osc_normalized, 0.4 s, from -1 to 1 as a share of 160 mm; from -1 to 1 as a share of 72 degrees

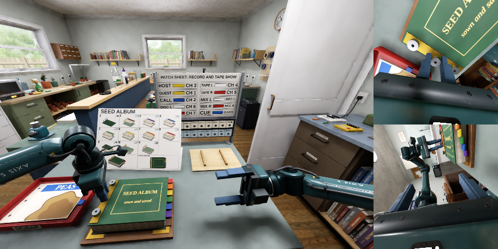R 370 -109 149, -3 100 -6, -1 -6 -100, 96. L 417 251 87, 2 -2 -100, -92 -38 -1, 20. Base. Camera 121 -4 472, 90 -4 -43, -4 -100 0

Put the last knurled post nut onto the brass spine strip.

[0.000, 0.000, 0.000, 0.000, 0.000, 0.000, -0.75, 0.005, 0.013, 0.000, 0.000, 0.000, 0.000, 0.75, 0.000, 0.000, 0.000]
